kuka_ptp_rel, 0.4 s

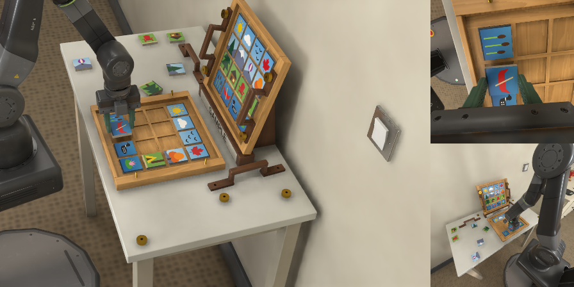R joints -1 30 122 4 26 -79, 365 -54 868, 4 3 -100, 97 -23 3, 53. Torso joints 455. Base. Camera -175 -1270 2019, 43 60 -67, 85 -52 8

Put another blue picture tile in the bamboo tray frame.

PTP_REL {A1 0.22, A2 0.91, A3 0.00, A4 0.51, A5 -0.84, A6 -1.75}
GRIP(43.1)
